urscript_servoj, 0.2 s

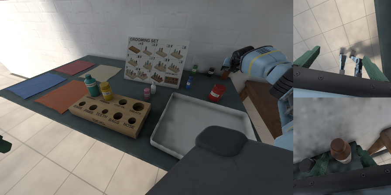R joints 127 84 -94 45 -114 51 -144, 420 -934 77, 27 -65 -71, -92 -39 1, 70. L joints 152 46 -97 109 -68 96 -117, 472 214 180, 0 0 -100, 0 -100 0, 110. Torso joints 295. Base. Head -35 41. Camera 217 -49 403, 61 -44 -66, -58 -81 0
servoj([2.2112, 1.4677, -1.6442, 0.7786, -1.9878, 0.8842, -2.5078]) # right
rq_move(94) # right
servoj([2.6471, 0.8059, -1.6881, 1.8962, -1.1833, 1.6840, -2.0484]) # left
rq_move(0) # left
set_torso([0.295])
set_base([0.000, 0.000, 0.0000])
set_head([-0.6191, 0.7214])

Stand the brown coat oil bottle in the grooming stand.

servoj([2.1906, 1.4346, -1.6474, 0.7104, -1.9494, 0.8542, -2.5417]) # right
set_base([0.000, 0.000, -0.0001])
set_head([-0.6171, 0.7211])
